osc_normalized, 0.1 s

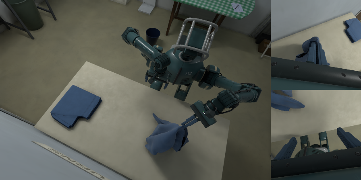R 334 -113 1138, 0 0 -100, 0 -100 0, 110. L 550 96 1243, 57 -45 -69, -62 -78 0, 3. Base. Camera 822 -65 1915, -44 -16 -88, -41 91 4

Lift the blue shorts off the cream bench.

[0.000, 0.000, 0.000, 0.000, 0.000, 0.000, -1.00, -0.019, -0.001, 0.118, -0.032, -0.043, 0.024, 0.96, 0.000, 0.000, 0.000]
